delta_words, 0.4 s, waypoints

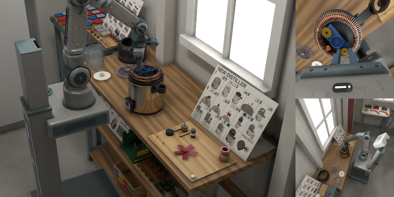R -39 1117 2007, 0 100 0, -10 0 -100, 25. Base. Camera 1363, 0 55 84, 100 0 0

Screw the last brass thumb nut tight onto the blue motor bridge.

R right 1 down 2 cw 43 close 13 B500500500
